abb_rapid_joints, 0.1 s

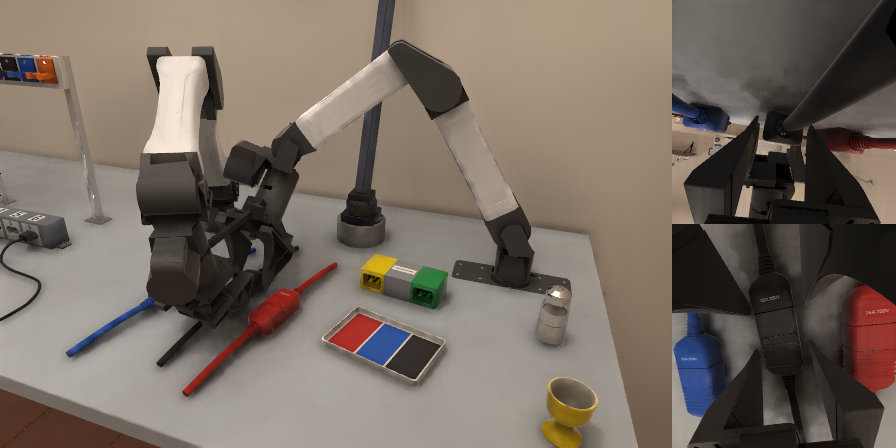R joints 28 36 87 74 83 31, 314 -116 20, -30 -2 -95, 7 100 -4, 56. L joints 77 31 96 33 137 64, 257 -111 18, 76 -6 -65, 8 100 -1, 56. Camera 862 268 445, -85 -32 -42, -35 94 0
T_ROB_R: MoveAbsJ [27.8,35.7,86.5,74.1,82.8,31.4], vmax, fine, tool0;
T_ROB_R: g_MoveTo 56.0;
T_ROB_L: MoveAbsJ [76.6,31.2,95.9,32.7,136.6,63.7], vmax, fine, tool0;
T_ROB_L: g_MoveTo 56.0;

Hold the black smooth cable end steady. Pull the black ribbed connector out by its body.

T_ROB_L: MoveAbsJ [76.6,31.2,96.0,32.6,136.6,63.7], vmax, fine, tool0;
